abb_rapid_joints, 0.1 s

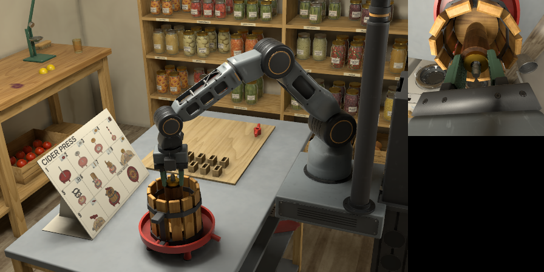R joints -41 33 87 -2 60 -72, 447 334 222, 1 -2 -100, -92 -40 0, 38. Torso joints 591. Base. Camera -177 1420 971, 39 -81 -44, -91 -41 -5
MoveAbsJ [-41.2,33.4,86.6,-1.5,60.2,-71.6], vmax, fine, tool0;
g_MoveTo 38.2;
Set_torso [591.4];
Set_base [0.0,0.0,0.0];

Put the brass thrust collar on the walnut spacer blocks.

MoveAbsJ [-41.3,33.4,86.5,-1.5,60.2,-71.1], vmax, fine, tool0;
g_MoveTo 54.2;
